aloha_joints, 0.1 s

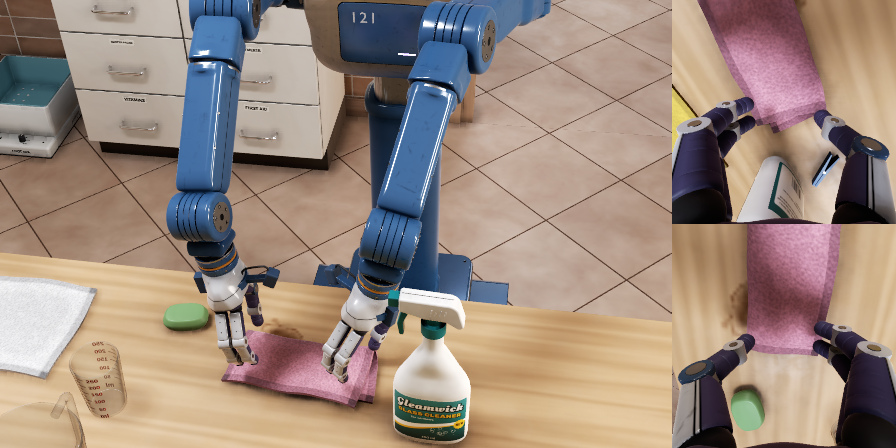R joints 115 -5 64 19 -48 -11, 670 -134 49, 4 22 -98, 100 4 5, 65, tips 0 -42 145, 12 41 147, -12 41 147. L joints 110 -15 51 20 -53 -29, 687 34 55, 5 -22 -98, -85 50 -15, 66, tips 0 43 146, 12 -41 147, -12 -40 147. Torso joints 778. Camera 1586 227 1113, -73 -17 -66, -19 98 -5
[1.917, -0.261, 0.889, 0.355, -0.926, -0.500, 0.53, 0.000, 0.043, 0.146, 0.012, -0.041, 0.147, -0.012, -0.040, 0.147, 2.008, -0.083, 1.123, 0.337, -0.836, -0.194, 0.52, 0.000, -0.042, 0.145, 0.012, 0.041, 0.147, -0.012, 0.041, 0.147, 0.778]

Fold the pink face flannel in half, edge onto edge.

[1.859, -0.255, 0.792, 0.330, -1.002, -0.341, 0.53, 0.000, 0.043, 0.146, 0.012, -0.041, 0.147, -0.012, -0.041, 0.147, 1.995, -0.069, 1.117, 0.330, -0.830, -0.201, 0.52, 0.000, -0.042, 0.145, 0.012, 0.041, 0.147, -0.012, 0.041, 0.147, 0.778]
